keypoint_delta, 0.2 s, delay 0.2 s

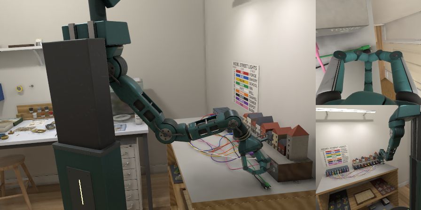R 375 524 911, 28 82 -51, -56 -29 -78, 0, tips 0 -7 136, 6 3 135, -7 4 135. Base. Camera 572, -2 24 97, 100 7 0

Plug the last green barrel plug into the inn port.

R504534487504513526488506501t500491500i508505501m493504501 B500500500
